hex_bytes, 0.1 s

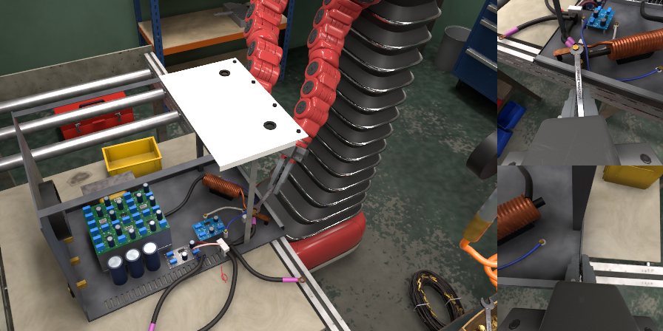R -38 873 874, -40 90 -18, -47 -3 88, 3. L 122 868 755, -40 71 -58, -83 0 56, 9. Camera 916, 4 72 69, 100 -6 0

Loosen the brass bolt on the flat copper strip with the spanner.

800800800800800800FFF7FB7FF7F9800800800FFF
